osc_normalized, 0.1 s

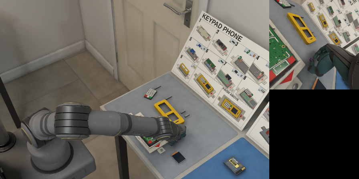R 463 -199 853, 0 0 -100, 99 15 0, 5, tips 15 26 91, 15 52 91, 5 37 62. Base. Camera -45 -696 1843, 39 58 -71, 81 -58 -3

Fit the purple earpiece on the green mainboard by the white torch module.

[0.002, 0.005, -0.001, 0.000, 0.000, 0.000, 0.94, -0.001, 0.027, -0.001, 0.001, -0.014, 0.000, 0.000, 0.000, 0.000, 0.000, 0.000, 0.000]
